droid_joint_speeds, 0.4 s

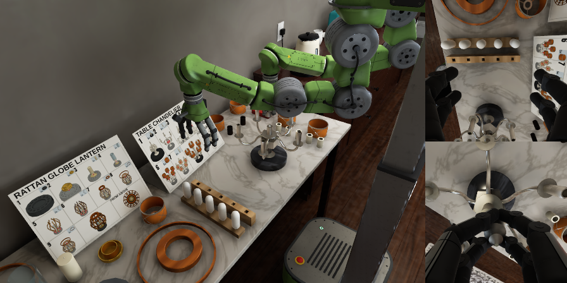R joints -37 -22 87 41 131 134 -142, 406 47 249, 0 1 -100, 64 -77 0, 0, tips 20 -2 146, 18 8 148, -18 2 146, -18 -4 147. L joints 35 -9 87 36 116 152 -101, 440 445 329, 1 1 -100, 100 -5 1, 100, tips 18 58 147, 18 -58 147, -18 -58 147, -18 58 147. Torso joints 822. Base. Camera -184 1019 923, 56 -58 -58, -75 -65 -8

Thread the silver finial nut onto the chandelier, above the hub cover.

[-0.01, -0.02, 0.02, 0.00, -0.02, 0.01, 0.00, 1.00, 0.000, -0.019, 0.010, 0.000, 0.025, 0.015, 0.000, 0.023, 0.012, 0.000, -0.021, 0.012, 0.01, -0.01, 0.02, 0.00, 0.00, 0.01, -0.01, 0.20, 0.000, 0.000, 0.000, 0.000, 0.000, 0.000, 0.000, 0.000, 0.000, 0.000, 0.000, 0.000, 0.000, -0.015, -0.036, 0.000]
